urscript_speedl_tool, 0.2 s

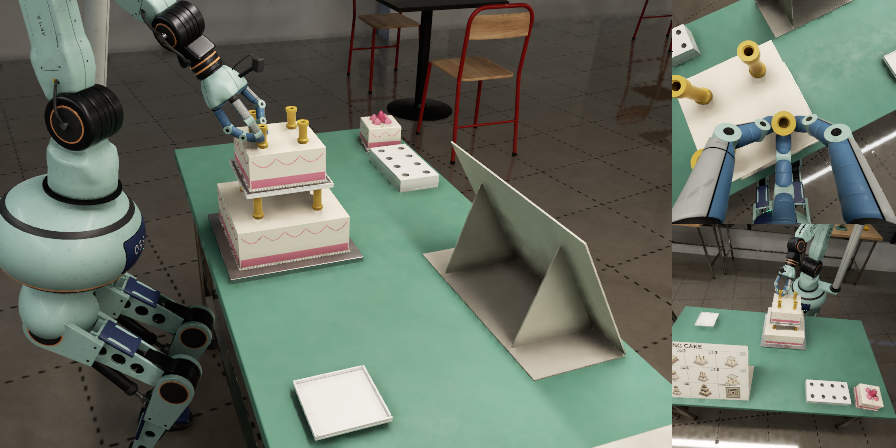R -152 504 1242, 55 83 -6, -53 29 -80, 11, tips 0 -16 146, 14 8 147, -7 3 143. Base. Camera 779, 1 50 87, 100 -1 0

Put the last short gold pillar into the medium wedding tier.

speedl(in_tool([0.000, 0.000, 0.000, 0.00, 0.00, 0.00]), a=5)
rq_move(232)
set_thumb([-0.005, -0.066, 0.026])
set_index([0.068, 0.070, 0.041])
set_middle([-0.026, 0.008, 0.007])
set_base([0.000, 0.000, 0.00])
